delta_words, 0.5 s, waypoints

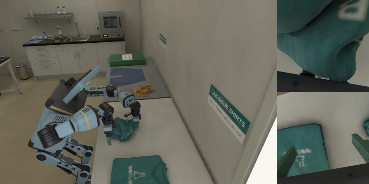R -204 797 826, 0 100 0, -9 0 100, 110. L -51 1028 1189, 0 100 0, -9 0 100, 20. Base. Camera 1042, -2 50 87, 100 3 0

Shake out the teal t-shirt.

R right 0 L right 0 tipaway 0 close 16 B500500500
